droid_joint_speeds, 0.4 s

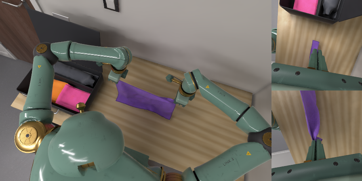R joints 122 43 -115 110 -97 87 -56, 447 -184 1032, -4 9 -99, 100 1 -4, 3. L joints 105 29 -95 104 137 -120 26, 445 133 1029, -4 17 -98, 100 0 -4, 2. Torso joints 329. Base. Camera 76 -100 1838, 39 13 -91, 36 -93 2

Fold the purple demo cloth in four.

[-0.18, -0.13, -0.03, -0.32, 0.00, -0.08, -0.15, 1.00, -0.19, -0.08, 0.04, -0.32, -0.19, 0.03, -0.24, 1.00, 0.000, 0.000, 0.000, 0.000]
